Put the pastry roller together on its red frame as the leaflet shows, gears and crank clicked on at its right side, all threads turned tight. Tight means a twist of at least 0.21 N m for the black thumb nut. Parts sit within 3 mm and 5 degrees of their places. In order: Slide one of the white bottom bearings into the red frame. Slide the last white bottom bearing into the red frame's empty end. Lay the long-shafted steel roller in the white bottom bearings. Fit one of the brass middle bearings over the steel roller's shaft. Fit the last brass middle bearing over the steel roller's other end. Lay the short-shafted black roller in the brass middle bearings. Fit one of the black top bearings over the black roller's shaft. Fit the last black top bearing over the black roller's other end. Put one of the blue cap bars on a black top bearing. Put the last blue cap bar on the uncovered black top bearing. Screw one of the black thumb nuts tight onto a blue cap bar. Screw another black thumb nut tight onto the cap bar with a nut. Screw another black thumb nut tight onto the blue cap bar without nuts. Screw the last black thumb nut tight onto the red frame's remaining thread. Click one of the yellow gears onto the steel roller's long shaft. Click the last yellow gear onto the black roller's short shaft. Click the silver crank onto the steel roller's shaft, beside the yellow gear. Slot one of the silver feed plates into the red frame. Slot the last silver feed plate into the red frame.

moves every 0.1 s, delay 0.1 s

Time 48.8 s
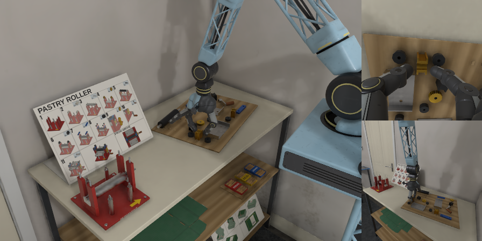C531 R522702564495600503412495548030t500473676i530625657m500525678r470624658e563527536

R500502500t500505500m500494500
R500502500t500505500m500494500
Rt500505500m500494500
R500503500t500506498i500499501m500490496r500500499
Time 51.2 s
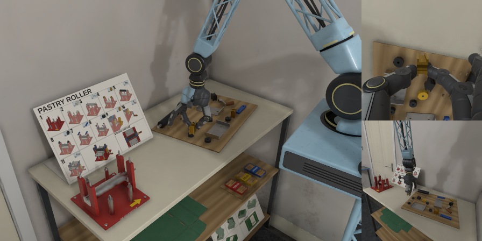C531 R513689554494600502406494533012t500481675i530594677m500517678r470600674e567519528

R457478453499477500500
R456478452500477501500
R457478452499477501500
R457478452499476501500
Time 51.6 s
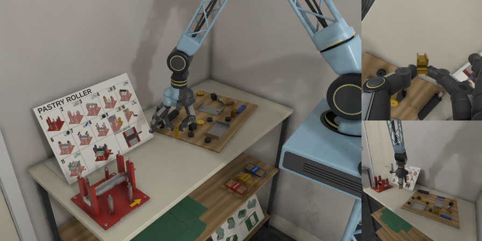C531 R495680535494600500400494500012t500481675i530594677m500517678r470595676e564517520

R457478453499476500500
R457479452499477500500
R457479453499477501500
R457479454499477501500
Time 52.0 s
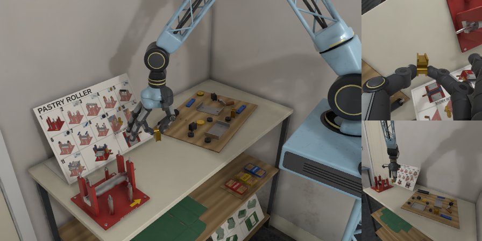C531 R477670514495600497406494466012t500481675i530594677m500517678r470595676e560518515

R459479456499478501500
R463483459499480500500
R471492468499484500500
R479501477499489501500
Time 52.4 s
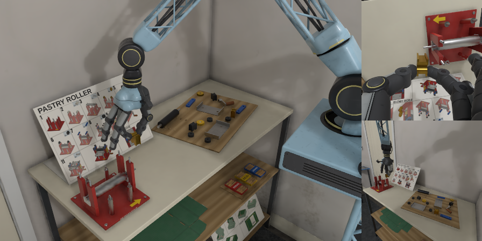C531 R459662496496600495422493438012t500481675i530594677m500517678r470595676e552522512

R486510484499493501500
R490515489499495501500
R494518494500497500500
R497518497500498500500
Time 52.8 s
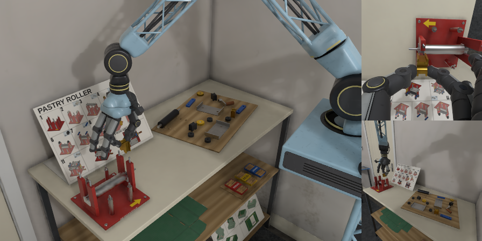C531 R452664488496600493431493428012t500481675i530594677m500517678r470595676e546527511

R499511498
R501504500
hold
hold
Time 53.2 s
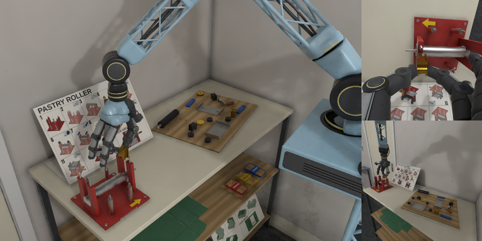C531 R451669487497600493432493427012t500481675i530594677m500517678r470595676e543530511

R500503501497501498500
R499505502495501496500
R499507503
R500507500
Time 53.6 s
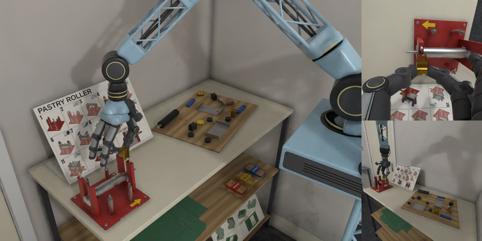C531 R452670488499599490431492428012t500481675i530594677m500517678r470595676e542532514

R501507499
R501507500
R500505501
hold
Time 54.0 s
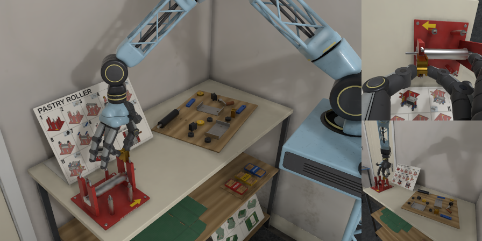C531 R452673488500599489431492428012t500481675i530594677m500517678r470595676e541534515

hold
R500511500
R500523500
R500532500
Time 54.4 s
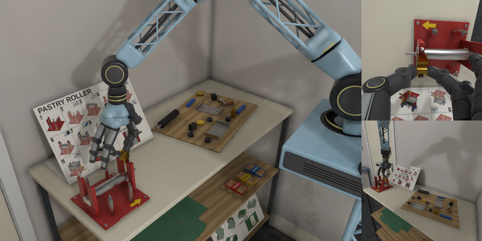C531 R452674488500599489431492428012t500481675i530594677m500517678r470595676e540535515

R500532500t500525488m500459476
R500525500500500500500t500509497m500484494
R500516500t500499500m500499500
R500507500m500501500
